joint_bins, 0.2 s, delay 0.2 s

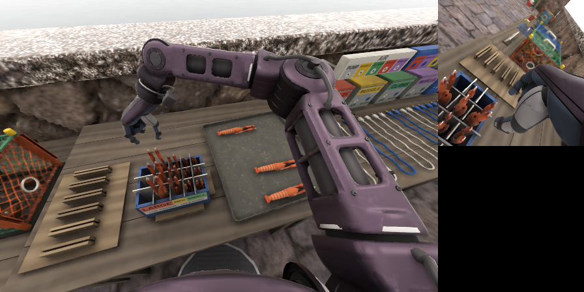R joints 103 3 -89 81 124 -63 -31, 400 184 234, -6 -2 -100, -28 96 0, 27, tips 13 12 105, 13 66 105, 5 37 62, -8 34 55, -18 33 50. Torso joints 637. Base. Head -1 50. Camera 128 -3 522, 64 -2 -77, -3 -100 0

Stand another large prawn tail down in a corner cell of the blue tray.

128 128 128 128 128 128 128 85 128 128 128 128 128 128 128 128 128 128 128 128 128 128 128 128 128 128 128 128 128
